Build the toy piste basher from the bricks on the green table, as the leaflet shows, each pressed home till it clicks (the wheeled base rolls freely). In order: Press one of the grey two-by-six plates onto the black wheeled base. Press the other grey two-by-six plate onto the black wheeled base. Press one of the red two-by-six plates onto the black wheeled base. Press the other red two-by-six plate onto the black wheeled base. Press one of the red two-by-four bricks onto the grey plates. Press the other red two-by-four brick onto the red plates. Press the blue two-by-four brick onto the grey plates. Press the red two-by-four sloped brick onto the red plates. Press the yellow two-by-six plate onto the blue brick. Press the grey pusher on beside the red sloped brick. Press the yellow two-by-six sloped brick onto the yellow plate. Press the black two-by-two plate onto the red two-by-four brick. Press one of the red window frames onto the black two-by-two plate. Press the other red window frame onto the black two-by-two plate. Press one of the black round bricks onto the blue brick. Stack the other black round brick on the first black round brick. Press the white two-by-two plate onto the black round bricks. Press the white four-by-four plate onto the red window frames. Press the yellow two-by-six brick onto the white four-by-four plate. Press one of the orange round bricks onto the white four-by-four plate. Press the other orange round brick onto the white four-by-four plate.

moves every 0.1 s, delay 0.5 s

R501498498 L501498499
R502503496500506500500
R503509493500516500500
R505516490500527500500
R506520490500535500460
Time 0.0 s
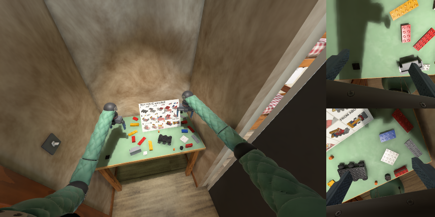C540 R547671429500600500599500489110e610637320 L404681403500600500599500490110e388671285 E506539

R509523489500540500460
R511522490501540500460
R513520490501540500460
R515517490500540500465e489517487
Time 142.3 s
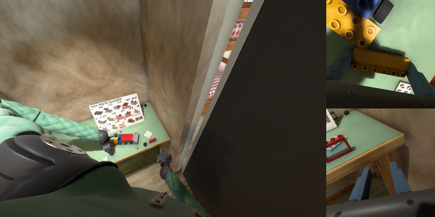C545 R501732356492533594600505506034e581687207 L390729352500600500544500410095e329568320 E525545

L504475502500467500500
L505483504500461500500
L504488505500461500500
L504490505500461500500
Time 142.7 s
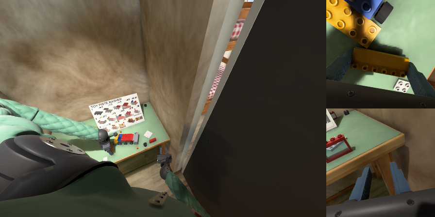C545 R501732356492533594600505506034e582687206 L391724352500600500546501411095e328566319 E525545

L505490505500461500500
L505490506500460500500
L505490507500460500500
L505490508500461500500
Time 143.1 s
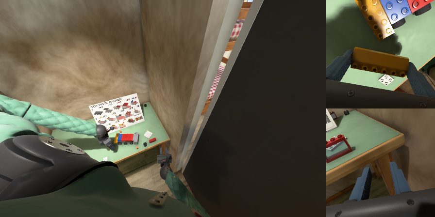C545 R501732356492533594600505506034e581687207 L392714354500600500581500442095e327558318 E525545

L505490509501461500500
L505491510501460500500
L505492511500460500500
L504493512500460500500
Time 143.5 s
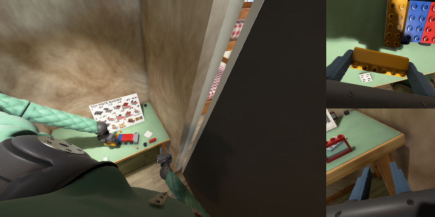C545 R501732356492533594600505506034e581687207 L394711356500600500600500495095e327556318 E525545

L504493514500460500500
L504495513500461500500
L503496514501461500500
L502499513501462501500
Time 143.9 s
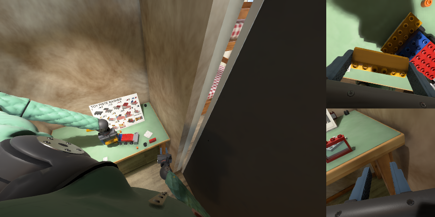C545 R501732356492533594600505506034e581687207 L396707362500600500583500556095e327556318 E525545

L501502512500465501500
L501510510500473500500
L501515508501482500500
L501511504501491500500
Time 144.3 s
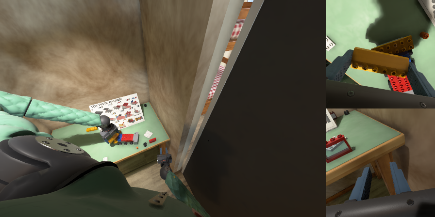C545 R501732356492533594600505506034e581687206 L397706367500600499545500589095e327557319 E525545

hold
hold
L501498498500500500500
hold
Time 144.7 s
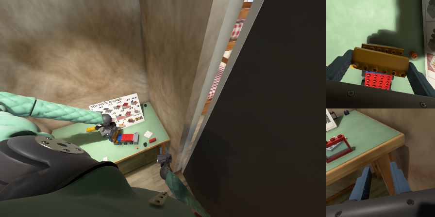C545 R501732356492533594600505506034e581687206 L397709372500600500501500600095e328561320 E525545

L500500498500500499500
L500503498
L500506498500500499500
L501507498
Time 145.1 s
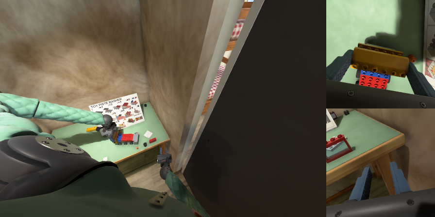C545 R501732356492533594600505506034e581687206 L397711373500600500496500600095e329563321 E525545

L503506497
L504506497
L502505498
L500503499
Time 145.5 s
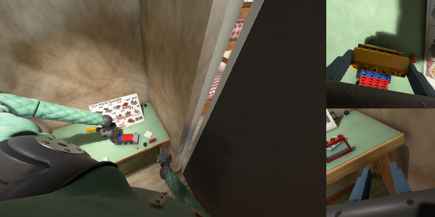C545 R501732356492533594600505506034e581687206 L397712373501600500495500600095e329564321 E525545

L500500500
L500500500
hold
L500500500
